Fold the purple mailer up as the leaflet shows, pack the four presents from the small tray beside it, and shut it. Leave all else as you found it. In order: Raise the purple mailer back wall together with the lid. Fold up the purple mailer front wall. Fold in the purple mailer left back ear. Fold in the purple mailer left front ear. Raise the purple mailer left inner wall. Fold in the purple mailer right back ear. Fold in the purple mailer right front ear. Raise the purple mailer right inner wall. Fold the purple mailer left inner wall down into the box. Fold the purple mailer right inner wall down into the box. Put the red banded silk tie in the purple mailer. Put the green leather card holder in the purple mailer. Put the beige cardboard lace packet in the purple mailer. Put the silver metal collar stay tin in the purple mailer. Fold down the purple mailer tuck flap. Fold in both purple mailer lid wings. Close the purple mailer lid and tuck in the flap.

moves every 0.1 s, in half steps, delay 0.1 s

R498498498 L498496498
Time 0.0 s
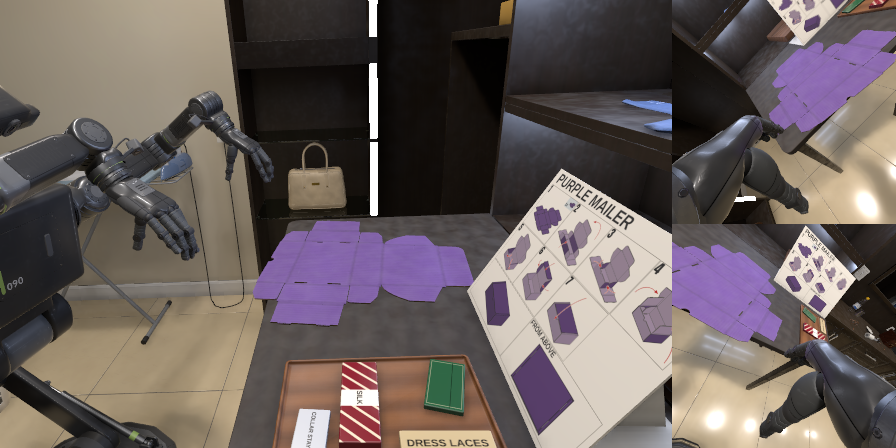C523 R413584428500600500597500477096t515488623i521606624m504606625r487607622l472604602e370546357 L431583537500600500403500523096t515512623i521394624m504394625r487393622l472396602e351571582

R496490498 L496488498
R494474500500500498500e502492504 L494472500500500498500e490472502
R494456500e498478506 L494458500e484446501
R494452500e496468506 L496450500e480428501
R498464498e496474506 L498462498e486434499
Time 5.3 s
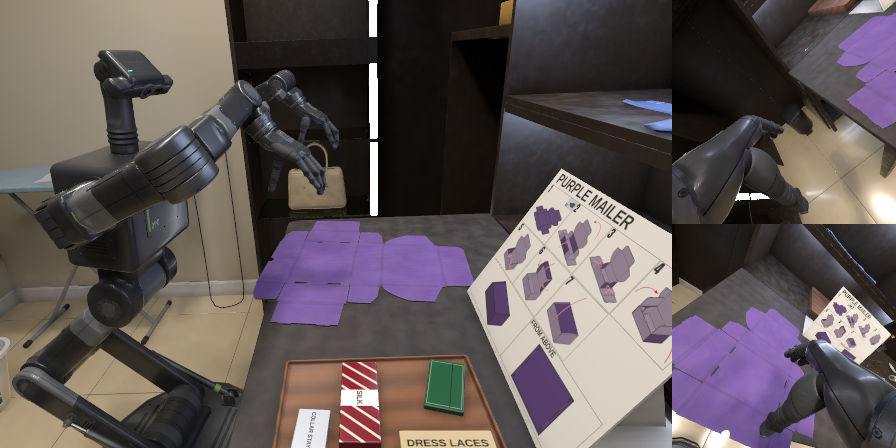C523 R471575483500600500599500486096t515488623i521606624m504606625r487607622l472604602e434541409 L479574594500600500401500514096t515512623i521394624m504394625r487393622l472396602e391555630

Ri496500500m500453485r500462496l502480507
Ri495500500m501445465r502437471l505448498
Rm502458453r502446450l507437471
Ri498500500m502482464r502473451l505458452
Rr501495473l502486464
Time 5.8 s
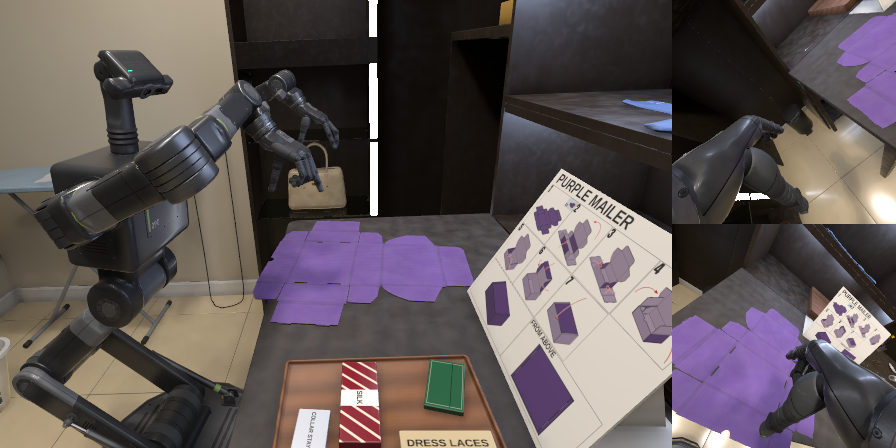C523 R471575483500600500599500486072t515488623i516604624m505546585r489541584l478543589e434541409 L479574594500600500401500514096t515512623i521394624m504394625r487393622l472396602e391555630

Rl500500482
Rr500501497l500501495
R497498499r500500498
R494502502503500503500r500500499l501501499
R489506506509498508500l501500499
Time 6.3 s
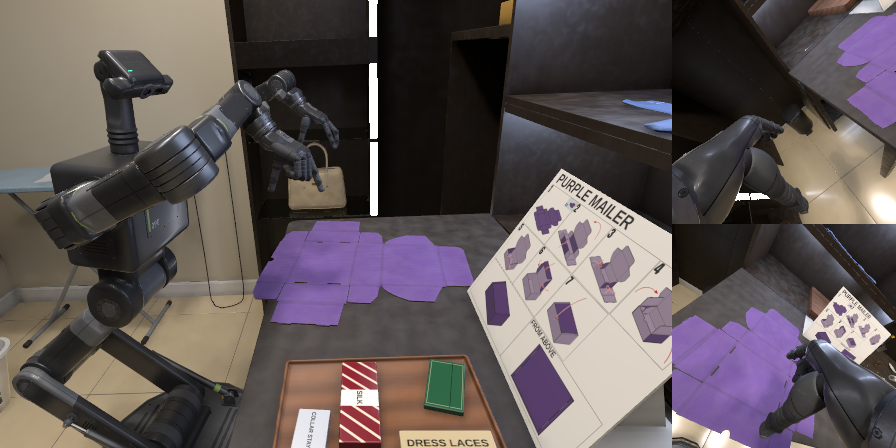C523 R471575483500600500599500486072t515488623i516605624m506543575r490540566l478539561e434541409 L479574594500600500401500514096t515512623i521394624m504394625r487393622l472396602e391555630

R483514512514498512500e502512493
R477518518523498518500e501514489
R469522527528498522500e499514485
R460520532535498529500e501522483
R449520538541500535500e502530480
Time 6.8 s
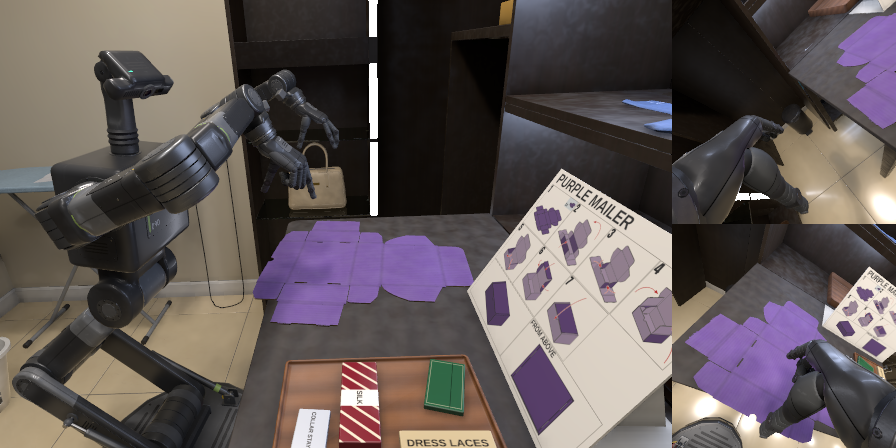C523 R465579489485597517598517490072t515488623i516606624m506543575r490540566l479539560e434544407 L479574594500600500401500514096t515512623i521394624m504394625r487393622l472396602e391555630

R440514543548502543500e500536475
R435502546552504548500e498532475
R431490548557508557500e496540470
R431472546560512562500e494542470
R434454543563516570500e493550466
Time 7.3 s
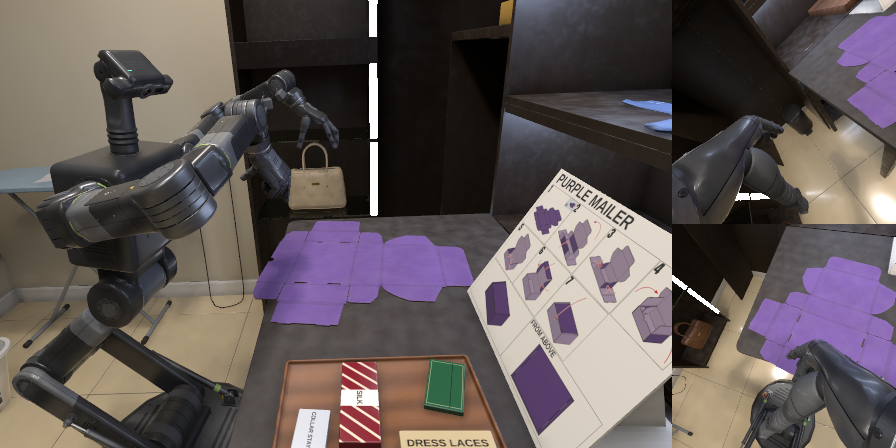C523 R448579503451567556582557502072t515488623i515606624m506543575r490540566l479539560e434552401 L479574594500600500401500514096t515512623i521394624m504394625r487393622l472396602e391555630

R442436536565520576500e491554465
R456418525565526584500e486554465
R475406513563528591500e481552460
R499400496563530597500e480558464
R523398482561532604500e475556462
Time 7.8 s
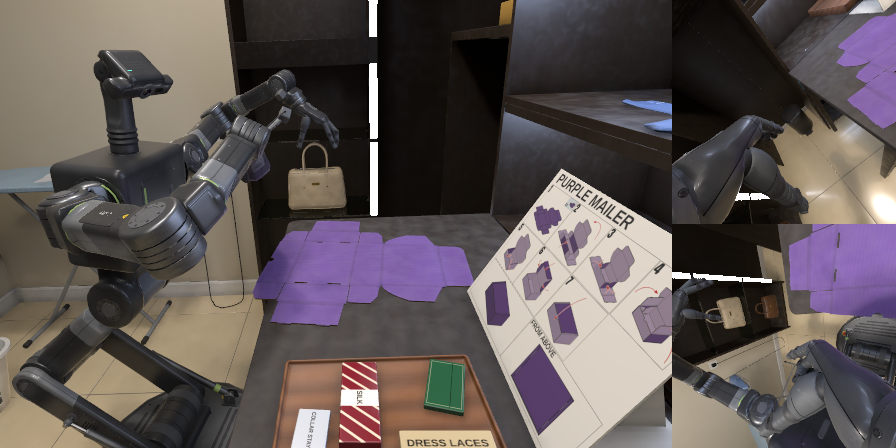C523 R437558511447488584531590532072t515488623i515606624m506543575r490540566l479539560e431564392 L479574594500600500401500514096t515512623i521394624m504394625r487393622l472396602e391555630

R549406469559536609500e474554466
R570422462554536613500e473544469
R584450462547536613500e477540476
R588478467540534609500e485526486
R586508474532534603500
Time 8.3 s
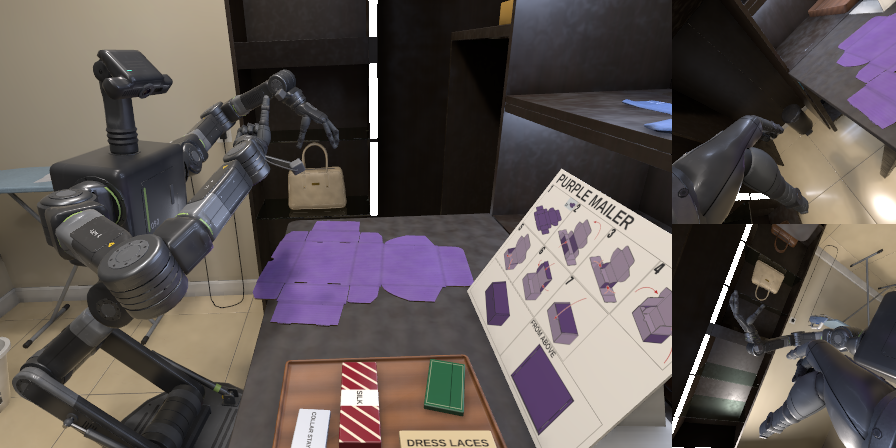C523 R456537503519431570468563571072t515488623i515606624m506543575r490540566l479539560e425575384 L479574594500600500401500514096t515512623i521394624m504394625r487393622l472396602e391555630

R579536478525534597500
R570556477520534592500
R563576473517534591500
R551588471512534589500e497504497
R538600469508534584500e497504499
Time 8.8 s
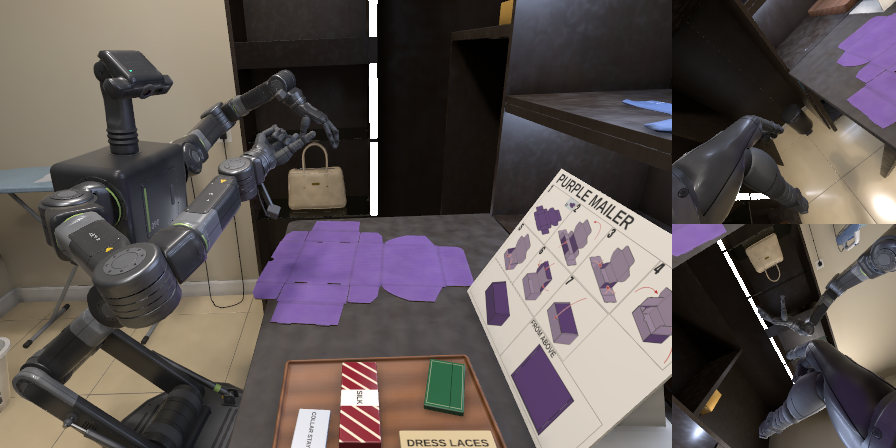C523 R477551497584465542460514591072t515488623i515606624m506543575r490540566l479539560e423578382 L479574594500600500401500514096t515512623i521394624m504394625r487393622l472396602e391555630

R525606467505534578500e497502497
R511606463503532573500
R500602462499532568500
R489596461497530560500
R481588462496528552500
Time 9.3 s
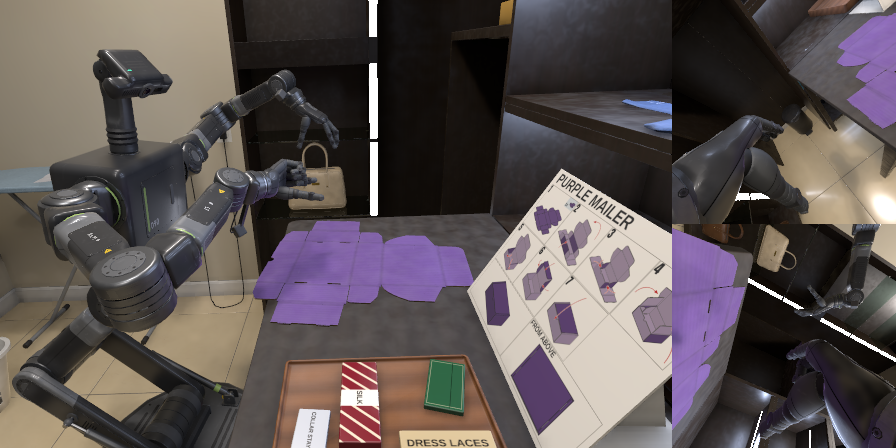C523 R482580487596525515486493599072t515488623i515606624m506543575r490540566l479539560e422579381 L479574594500600500401500514096t515512623i521394624m504394625r487393622l472396602e391555630

R477580463495526548500
R476568466495524542500
R475554470494520533500
R477544474494516527500
R481532479494512521500
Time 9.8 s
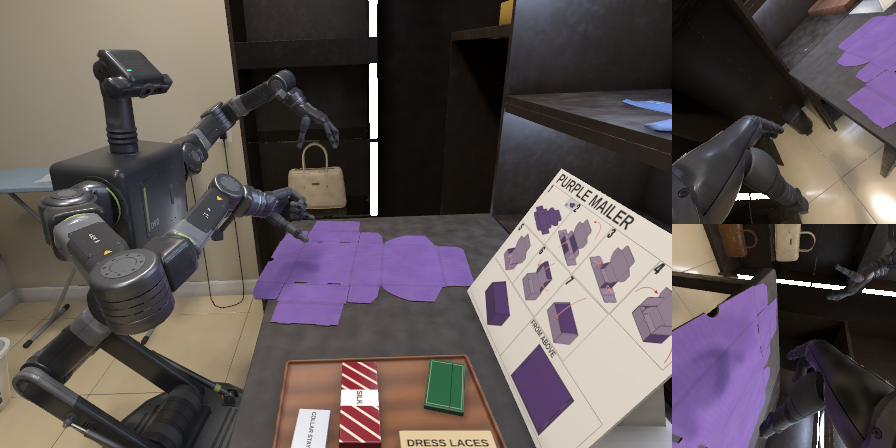C523 R476600478581558495509497600072t515488623i515606624m506543575r490540566l479539560e421579380 L479574594500600500401500514096t515512623i521394624m504394625r487393622l472396602e391555630

R485520486496508514500
R491510492
hold
hold
hold
hold
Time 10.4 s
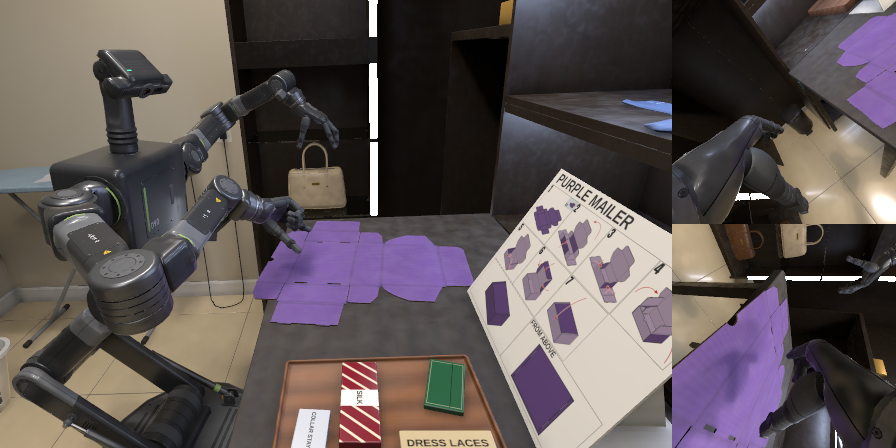C523 R473604476576564490514500599072t515488623i515606624m506543575r490540566l479539560e421579380 L479574594500600500401500514096t515512623i521394624m504394625r487393622l472396602e391555630

hold
R499496498
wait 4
Li499500500m500513500r500505501
Li496500500m500539491r500528499l501515506
Li495500500m501556468r501560478l505546502
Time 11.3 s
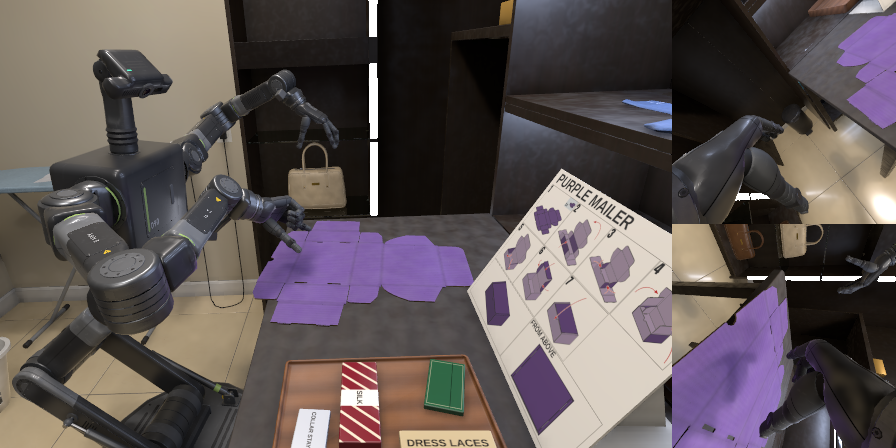C523 R474603476576564490514500599072t515488623i515606624m506543575r490540566l479539560e421579380 L479574594500600500401500514096t515512623i521394624m504396625r487394622l472396602e391555630

Li495500500m502546454r502559452l507563478
Lm502523460r504534447l506547454
Lm501506479l503519457
Lr500500488l500500479
Ll500498495
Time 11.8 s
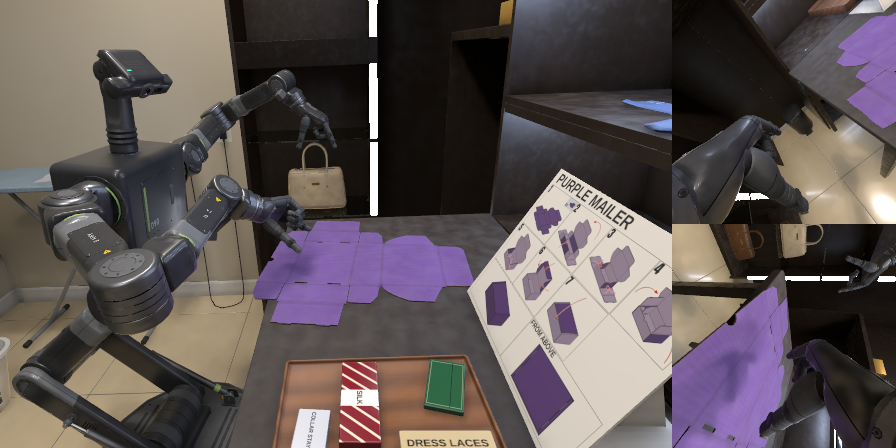C523 R473603476576564490514500599072t515488623i515606624m506543575r490540566l479539560e421579380 L479574594500600500401500514072t515512623i515395624m506456576r490460569l479462567e391555630

Lm500500499l501500498
L499498498l501500498
L501502502498502501500
L503510510496506501500
L507522515492510502500e508536506
L512532517490514503500e515548506
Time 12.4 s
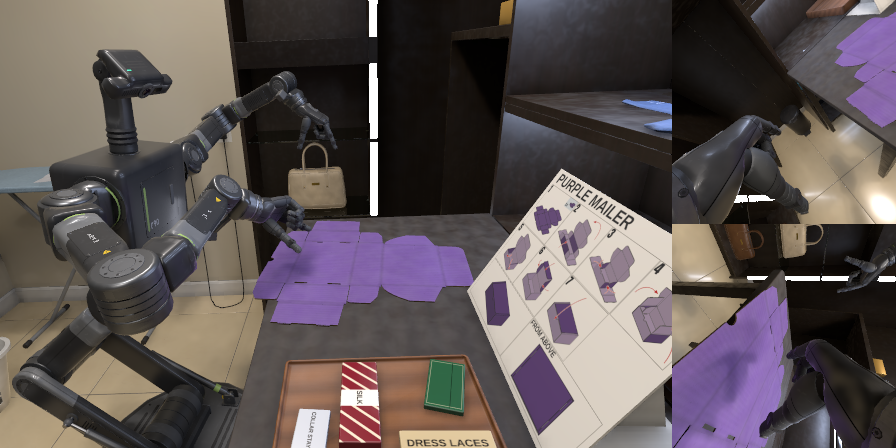C523 R473603475576564490514500599072t515488623i515606624m506543575r490540566l479539560e421579380 L480576595499600498401500516072t515512623i515395624m506456574r490460566l479461560e391557631

L516542516489520504500e518558505
L523552512486526502500e528570501
R499498496 L530562501484534501500e539576498
L539570485483540499500e549584488
L547572464484548497500e567580478
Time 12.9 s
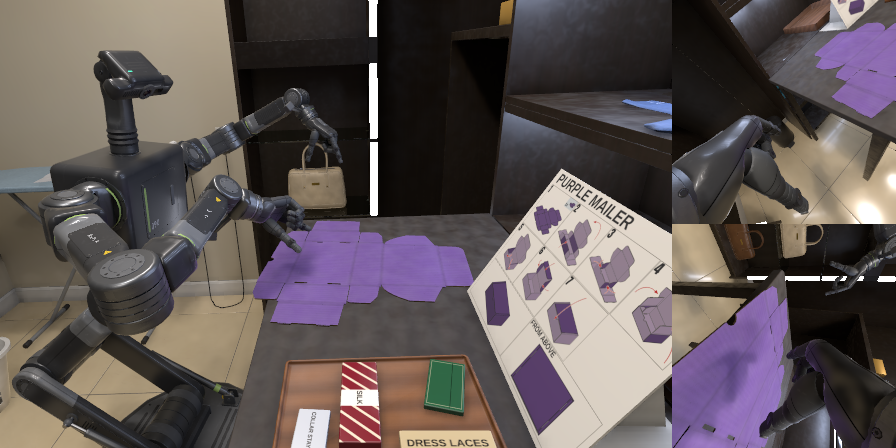C523 R473603475576564490514500599072t515488623i515606624m506543575r490540566l479539560e421579380 L485589598495599486407501538072t515512623i515395624m506456574r490460566l479461560e397573631

L554576440485554494500e582576467
L561570417486560490500e591568456
L566562392488566483500e599558442
L564550374491568480500e603542430
L559534359494570475500e605524422
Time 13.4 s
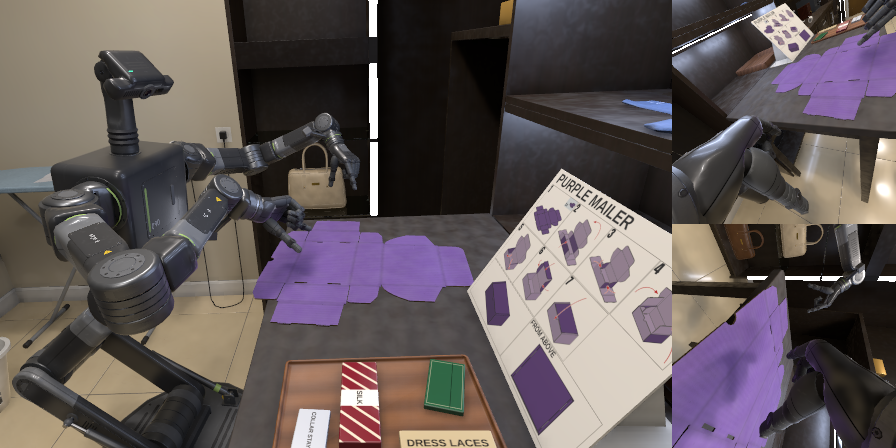C523 R474603475576564490514500599072t515488623i515606624m506543575r490540566l479539560e421579380 L501607578494597477439514578072t515512623i515395624m506456574r490460566l479461560e418591622

L554518350497572472500e605504415
L548506345500570468500e600490408
R497498499500500500500 L539492350502566468500e590476407
L529482356503564465500e579464407
L520476369506560467500e568456411
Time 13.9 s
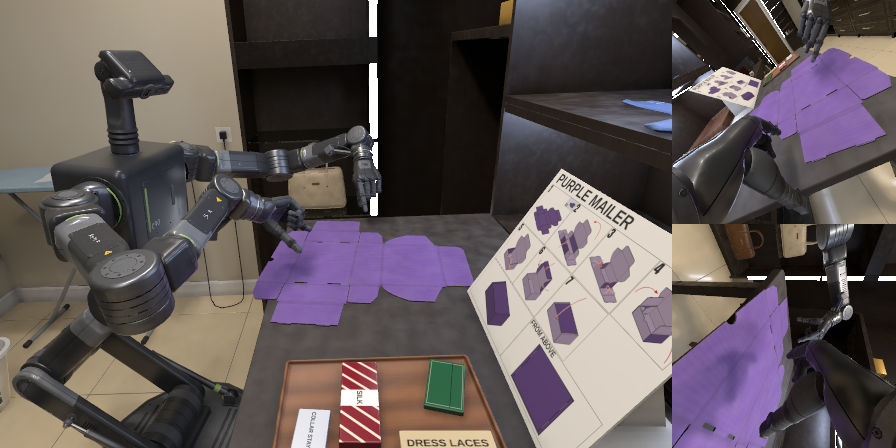C523 R474604475576564490514500599072t515488623i515606624m506543575r490540566l479539560e421579380 L514610540504597477499523597072t515512623i515395624m506456574r490460566l479461560e444592600

L516472383506552468500e553450417
L511472399507544470500e543452425
L507472420506538475500e533458432
L503476438506530479500e523466448
L500482456505522484500e517474461
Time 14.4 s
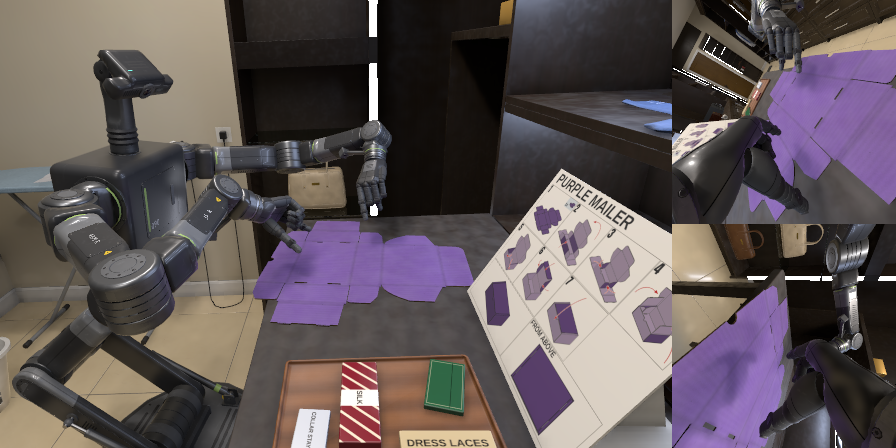C523 R474604475576564490514500599072t515488623i515606624m506543575r490540566l479539560e421579380 L519604514519596479544511589072t515512623i515395624m506456574r490460566l479461560e457580579

L500486473503512491500e507482477
L498492488501506496500
hold
hold
hold
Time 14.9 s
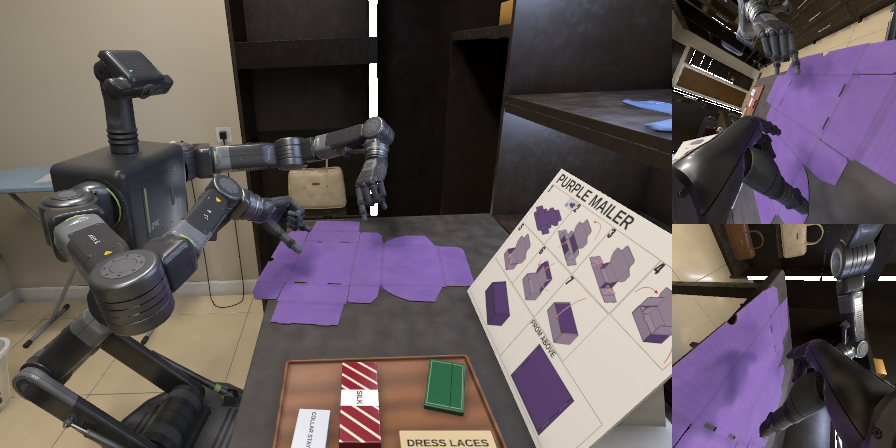C523 R474604475576564490514500599072t515488623i515606624m506543575r490540566l479539560e421579380 L519602509523595479552507585072t515512623i515395624m506456574r490460566l479461560e459576574

hold
hold
L496496499
hold
L496496499
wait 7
R498528501 L501504497t500497501i500509502
R496558501 L504512494t500491502i500514502
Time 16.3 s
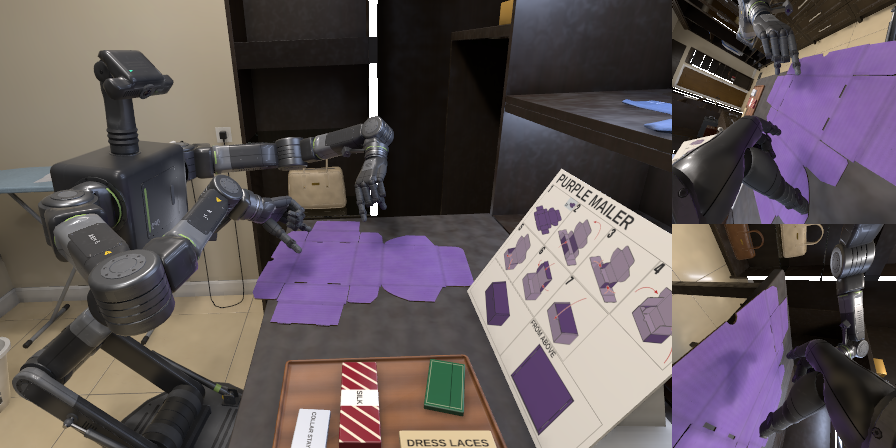C523 R474604475576564490514500599072t515488623i515606624m506543575r490540566l479539560e421579380 L519602509523595479551507585072t515512623i515395624m506456574r490460566l479461560e459576574

R496572501 L506518492t500489501i500516497
R496562501498500501500 L505516490t500489501i500512493
R498542501 L506514492t500491498i500510486
R496528501496500501500 L506514492t500491493i501510486
R498518501 L506516492t500489486i500503493
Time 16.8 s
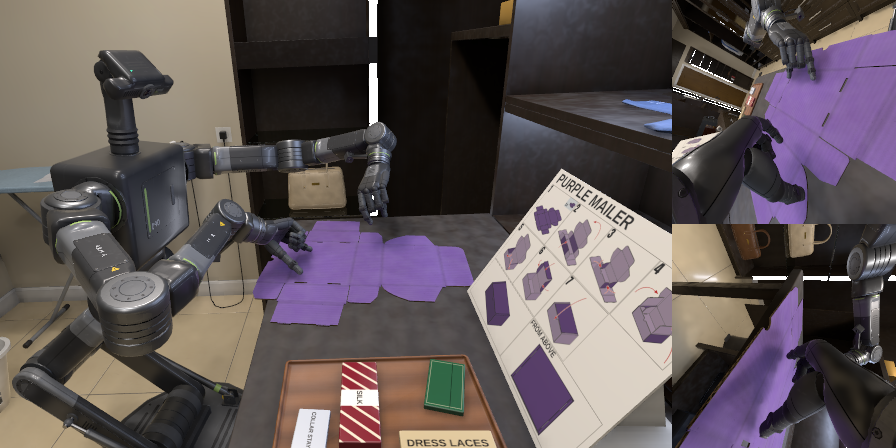C523 R473618475576565489514501599072t515488623i515606624m506543575r490540566l479539560e420589381 L521606507523595479552507585047t515498625i515417618m506456574r490460566l479461560e460578572

R498516501496500499500 L506516492t501489484i501503495
R499518498 L506518492t500494492i500500499
R500524500496500501500 L506518494t499496502i501507497m500500499r500500498l500500498
R502528499495502504500 L508518491t499502501i500501499m500501500r500500499l500500499
R502532499493502504500t504500500i506500501 L508514493t500498498i501502499
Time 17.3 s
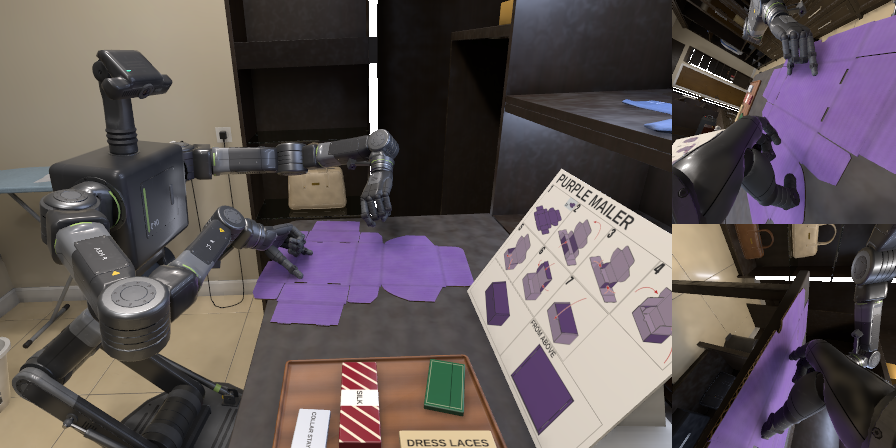C523 R473621476577563489513502599072t512487623i510606623m506543575r490540566l479539560e419591381 L522610505523595479552507585030t516485611i516423608m506456574r490460566l479461560e461579568

Ri507500501 L507510496t501490494i501506498m500500498r500499498l500500498
R502532499t506501501 L504504501t501498496i500499501m500499500r500500501l500500501
Rt507501501i508499502 Lt500499499i500501500m500499500r500500501l501500500
Rt509501501i509499501 Lt500504499i499495501l500500501
Rt510501501i510499502 Lm500500501
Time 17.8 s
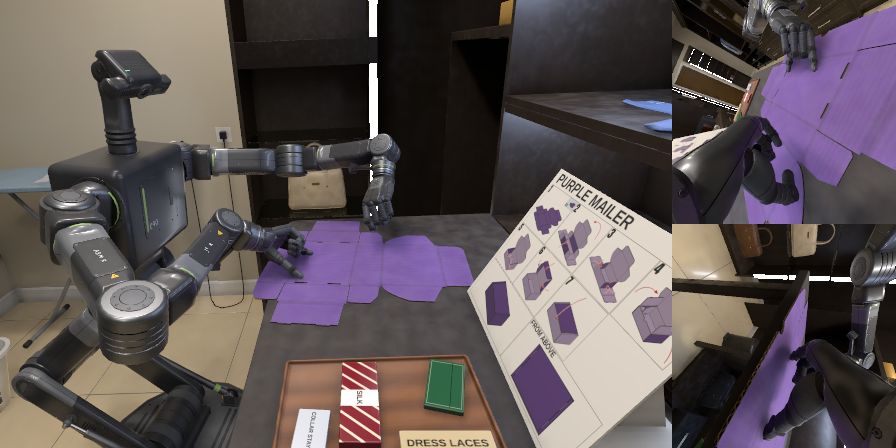C523 R473621476578562489514501599073t510487622i510606623m506543575r490540566l479539560e419592381 L523613504523595479552507585024t516481607i517426607m506456574r490460565l479461559e461580566

Rt511502501i511499501
Rt511503501
Rt512503502i512499502 L505500503
Ri513498503 L508500504
Rt514503502i514498503
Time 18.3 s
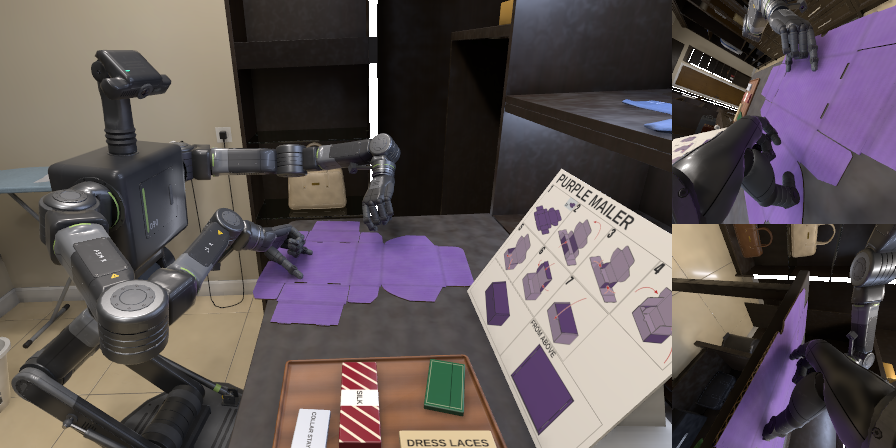C523 R473621476578562489513501599073t511487622i510606622m506543575r490540566l479539560e419592381 L523613504523595479551507585028t516483606i516424607m506456574r490460566l478461559e461580566

Ri515498502
Rt515503501i516498502
hold
Rt515504502i517499502 Li503505503
Rt516505502i518499502
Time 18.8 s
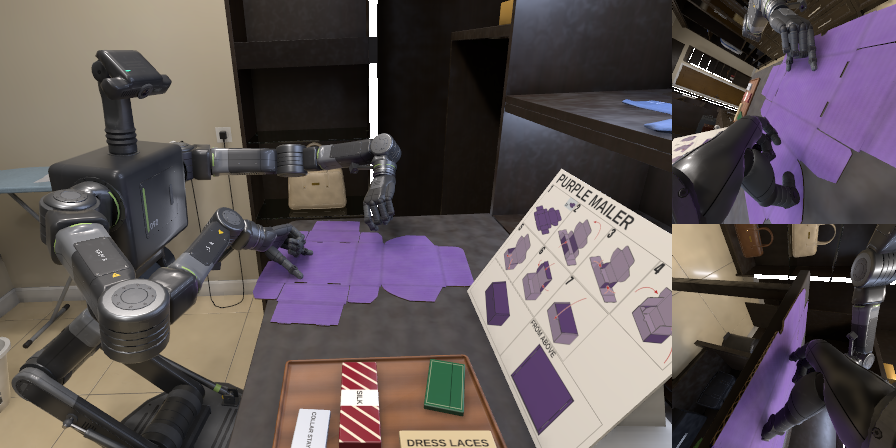C523 R473621476578562489513501599073t512486622i511605623m506543575r490540566l479539560e419592381 L524613504523595479552507585028t516483606i516424607m506456574r490460566l478461559e461580565

Li503505503
Rt516505502i519498502 Li503492503
Rt517505502i520497502 Li503489502
Ri521497502 Li503489502
Li502489501
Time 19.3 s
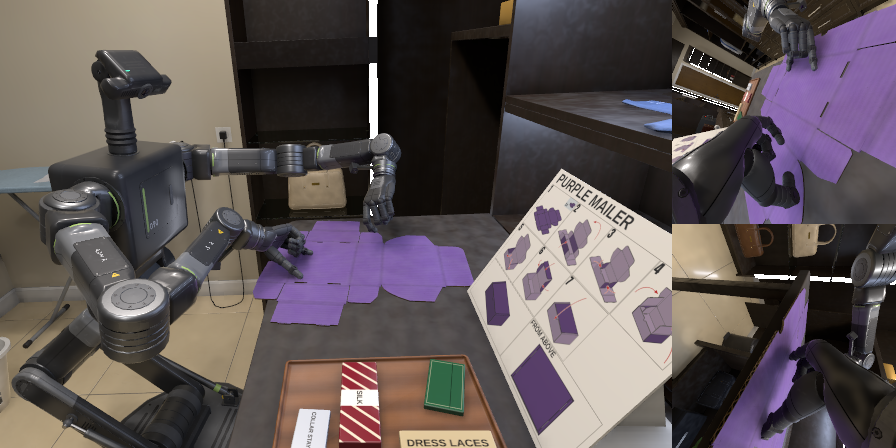C523 R473621476578562488513502599073t513487623i511606623m506543575r490540566l479539560e419592381 L524613504523595479552507585029t516483606i521421613m506456574r490460566l478461559e461580566

Ri522496502 L503500501i501489501
Rt517506501 Li501489500
Rt517506502 Li501489499
Li501489499
Rt518506502i521495503 Li501489498
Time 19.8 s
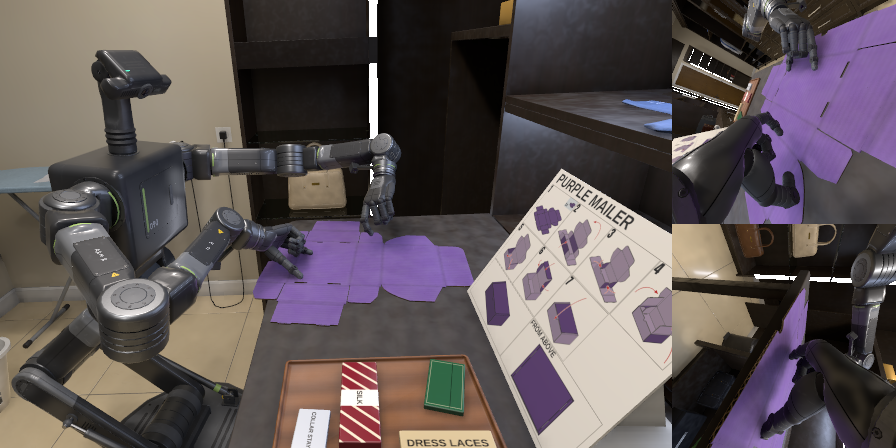C523 R473621476578562489513502599073t514487623i511607623m506543575r490540566l479539560e419592381 L524613504523595479551507585037t516483606i523405613m506456574r490460566l478461559e461580565

Li501489497
Li501489497
Li500489497
Ri521495502 Li500492498
Rt518507501 L503502501i500494498
